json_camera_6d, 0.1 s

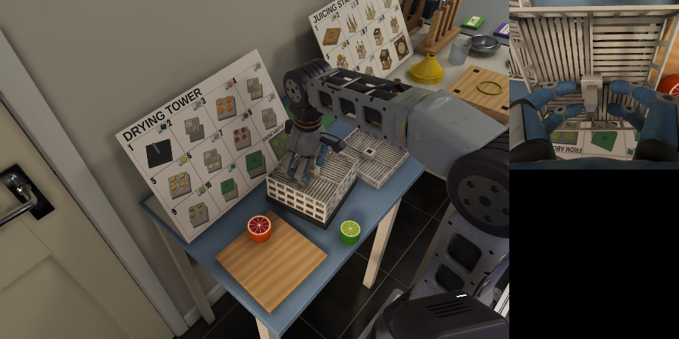R 123 1 886, 7 66 75, -58 64 -51, 43, tips 19 -31 131, 18 28 131, -18 26 130, -18 -26 130. Camera 1538, -9 -68 -73
{"arm": {"position": [0.123, 0.001, 0.886], "rotation": [0.815, 0.390, -0.429, -0.575, 0.639, -0.511], "gripper": 0.043, "thumb": [0.019, -0.031, 0.131], "index": [0.018, 0.028, 0.131], "middle": [-0.018, 0.026, 0.130], "ring": [-0.018, -0.026, 0.130]}}

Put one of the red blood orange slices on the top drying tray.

{"arm": {"position": [0.123, 0.001, 0.886], "rotation": [0.815, 0.390, -0.429, -0.575, 0.639, -0.511], "gripper": 0.042, "thumb": [0.019, -0.029, 0.130], "index": [0.018, 0.029, 0.130], "middle": [-0.018, 0.029, 0.131], "ring": [-0.018, -0.029, 0.131]}}
